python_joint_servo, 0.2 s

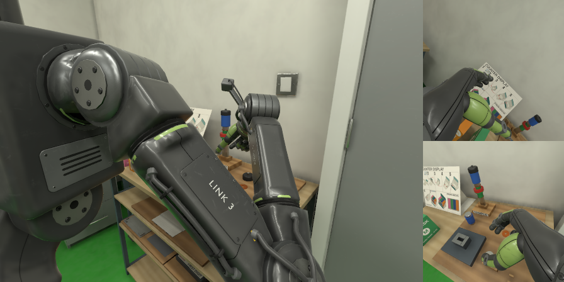R joints -8 42 25 137 -113 76 -128, 380 -250 1021, 14 68 -72, 98 -22 -1, 50, tips 15 14 124, 24 79 125, 7 79 125, -10 40 66, -22 39 60. L joints 10 47 34 135 69 -70 85, 429 299 1220, 53 -81 -25, -84 -54 -3, 96, tips 15 12 123, 21 -106 124, 4 -106 125, -13 -107 122, -28 -104 102. Torso joints 445. Base. Camera -175 -440 1213, 88 38 -29, 39 -92 -1
right.servo_j([-0.141, 0.738, 0.430, 2.394, -1.974, 1.325, -2.237])
right.gripper.move(0.050)
right.move_thumb(0.015, 0.014, 0.124)
right.move_index(0.024, 0.079, 0.125)
right.move_middle(0.007, 0.079, 0.125)
right.move_ring(-0.010, 0.040, 0.066)
right.move_little(-0.022, 0.039, 0.060)
left.servo_j([0.175, 0.825, 0.591, 2.353, 1.210, -1.226, 1.490])
left.gripper.move(0.096)
left.move_thumb(0.015, 0.012, 0.123)
left.move_index(0.021, -0.106, 0.124)
left.move_middle(0.004, -0.106, 0.125)
left.move_ring(-0.013, -0.107, 0.122)
left.move_little(-0.028, -0.104, 0.102)
torso.move(0.445)
base.move(0.000, 0.000, 0.000)

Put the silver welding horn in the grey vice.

right.servo_j([-0.137, 0.755, 0.279, 2.381, -2.094, 1.291, -2.304])
right.move_index(0.024, 0.080, 0.125)
right.move_little(-0.021, 0.038, 0.059)
